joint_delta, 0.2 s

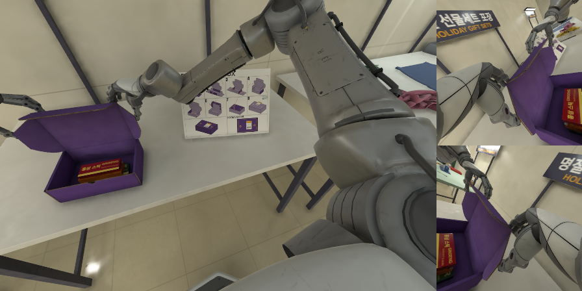R joints 104 48 -117 98 -4 -19 128, 732 20 1039, 30 32 -90, 75 50 43, 85, tips 10 1 134, 25 102 136, 7 102 135, -12 102 131. L joints 86 60 -113 52 14 58 85, 794 305 1039, 14 -41 -90, -47 78 -43, 85, tips 10 -1 134, 25 -102 135, 6 -102 135, -11 -102 132. Torso joints 686. Base. Head -27 46. Camera 129 -36 1386, 61 -32 -72, -46 -89 0

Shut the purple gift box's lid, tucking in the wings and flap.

R501500500502500499500501t500500500i500501500m500500500r500500500 L501501500502500499500501t500500501m500501499r500500500 B500500500 E501500
